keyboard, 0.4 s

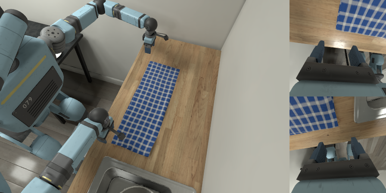R -167 810 312, 1 100 0, -34 0 -94, 70. L 52 810 917, 0 100 0, -34 0 -94, 70. Camera 944, 2 84 54, 100 -2 0

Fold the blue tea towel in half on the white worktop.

R> a2 r5 L> a1 r5 w2
